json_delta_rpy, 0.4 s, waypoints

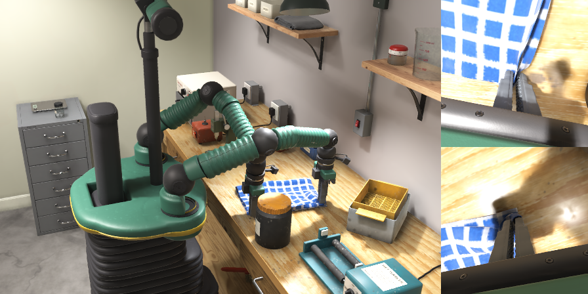R 642 -190 930, 0 0 -100, -16 -99 0, 6. L 361 -156 916, 2 11 -99, -16 -98 -11, 8. Base. Camera -355 -1656 1964, 33 84 -42, 93 -36 0

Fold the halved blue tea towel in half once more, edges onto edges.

{"right": {"position": {"x": 0.1, "y": 2.5, "z": 2.7}, "rotation": {"roll": 0.2, "pitch": 0.3, "yaw": 0.0}, "grip": 0.01}, "left": {"position": {"x": 1.7, "y": 7.4, "z": 3.3}, "rotation": {"roll": -3.2, "pitch": 0.8, "yaw": -0.1}, "grip": 0.02}, "base": {"forward": 0.1, "left": 0.0, "turn_left": 0.0}}
